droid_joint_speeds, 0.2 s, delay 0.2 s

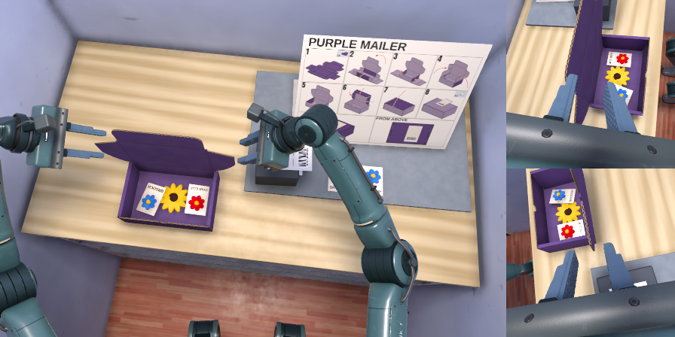R joints 83 12 -51 60 91 -89 -41, 587 7 221, 4 63 -78, 100 -7 -1, 33. L joints 84 43 -38 59 99 -106 -78, 569 302 289, 17 -66 -73, -95 7 -29, 33. Torso joints 345. Base. Camera 286 -24 1026, 31 1 -95, 3 -100 -1

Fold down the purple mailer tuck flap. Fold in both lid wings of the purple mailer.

[-0.01, 0.01, 0.01, -0.01, 0.00, 0.00, -0.01, 0.70, 0.02, -0.03, -0.01, -0.05, -0.02, 0.00, -0.02, 0.70, 0.000, 0.000, 0.000, 0.00]
